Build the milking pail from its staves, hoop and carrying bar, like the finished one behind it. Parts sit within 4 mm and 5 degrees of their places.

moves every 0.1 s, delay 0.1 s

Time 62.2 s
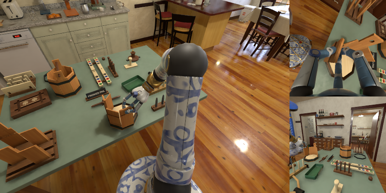C546 R473638363432565466456501590002t500488645i505505644m496505644e520545322

R497501504
R497501505
R497501505
R498501505
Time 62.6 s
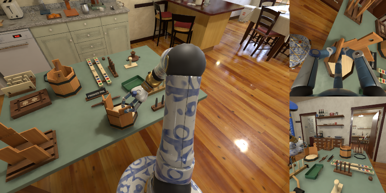C546 R472638365432565466456501590002t500488645i505505644m496505644e520546324

R498500505
R499501504
R499502502
R500504500
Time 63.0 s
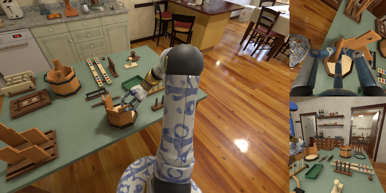C546 R471639366432565466456501590002t500488645i505505644m496505644e520547325

R500505500
R500505500
R500505500
R500505500
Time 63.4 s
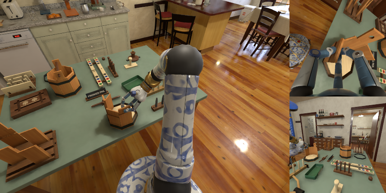C546 R471641366432565466456501590002t500488645i505505644m496505644e520548326

R500505500
R500506500
R501506499
R501505500
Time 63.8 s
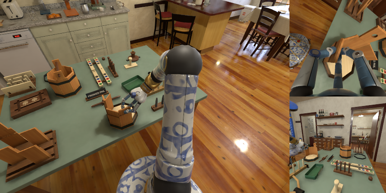C546 R471644366432565466456501590002t500488645i505505644m496505644e520549328

R500505500
R500505500
R500505500
R500504500
